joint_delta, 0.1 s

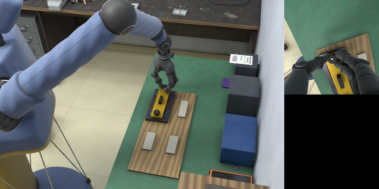R joints 128 -3 -132 101 -41 30 -127, 711 146 890, 0 1 -100, 76 -65 -1, 19, tips 0 -22 177, 15 20 178, -15 19 178. Torso joints 566. Camera 576 -1273 2140, 1 74 -68, 100 -6 -5

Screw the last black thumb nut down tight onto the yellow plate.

R471517540490437488737484t500513495i500493497m500492497
